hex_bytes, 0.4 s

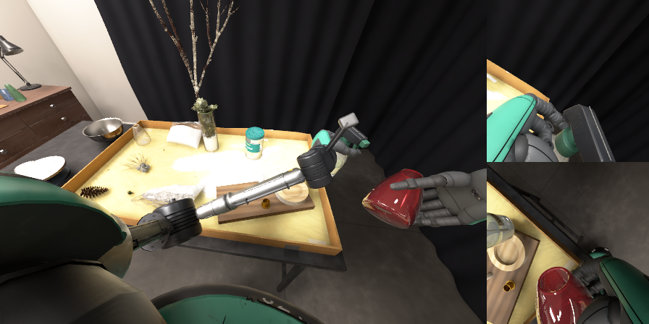R 320 287 195, -86 47 20, 49 86 11, 68, tips 16 6 124, 21 87 125, 4 91 125, -13 88 122, -28 85 109. L 299 293 376, 92 31 24, 27 -5 -96, 40, tips 14 -8 124, 14 -82 125, 6 -45 63, -10 -43 56, -22 -42 51. Base. Head 20 44. Camera 592, 0 70 72, 100 0 0

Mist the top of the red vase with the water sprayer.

800800800800800800717800800800800800800800800800800800800800800800800800800800800800CE18156E77C28239067AD80080080E8027FE80E80880D80E800800800800800
